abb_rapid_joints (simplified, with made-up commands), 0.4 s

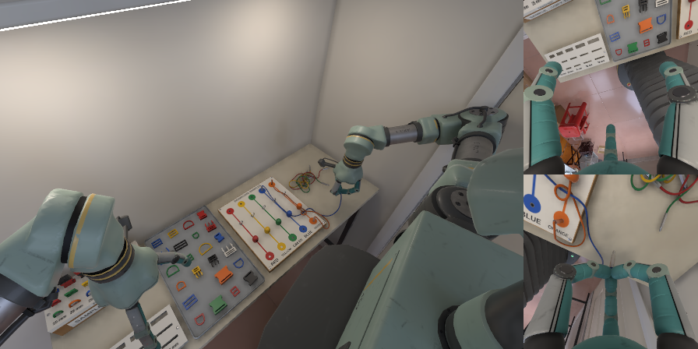R joints 92 95 -111 128 -129 88 -68, 278 -455 863, 2 1 -100, -23 -97 -1, 0, tips 0 -8 134, 7 5 132, -7 4 134. L joints 111 42 -93 120 -108 112 -49, 405 170 1071, 0 0 -100, 0 -100 0, 142, tips 0 82 147, 71 -41 147, -71 -41 147. Torso joints 364. Base. Camera 159 149 1537, 43 -54 -73, -78 -62 -1
T_ROB_R: MoveAbsJ [91.9,95.4,-110.9,128.5,-128.6,88.2,-67.9], v10, fine, tool0;
T_ROB_R: g_MoveTo 0.2;
T_ROB_R: Set_thumb [0.0,-7.7,133.5];
T_ROB_R: Set_index [7.3,4.9,132.4];
T_ROB_R: Set_middle [-6.6,4.4,133.5];
T_ROB_L: MoveAbsJ [110.9,41.6,-93.5,119.5,-107.6,111.6,-48.7], v10, fine, tool0;
T_ROB_L: g_MoveTo 142.1;
T_ROB_L: Set_thumb [0.0,82.0,146.6];
T_ROB_L: Set_index [71.1,-41.1,146.5];
T_ROB_L: Set_middle [-71.1,-41.0,146.5];
Set_torso [364.5];
Set_base [0.0,0.0,0.0];

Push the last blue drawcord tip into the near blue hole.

T_ROB_R: MoveAbsJ [91.4,84.0,-106.0,139.2,-130.0,92.7,-66.0], v300, fine, tool0;
T_ROB_R: g_MoveTo 0.0;
T_ROB_R: Set_thumb [0.0,-2.6,130.5];
T_ROB_R: Set_index [3.3,1.9,129.4];
T_ROB_R: Set_middle [-1.6,0.4,129.5];
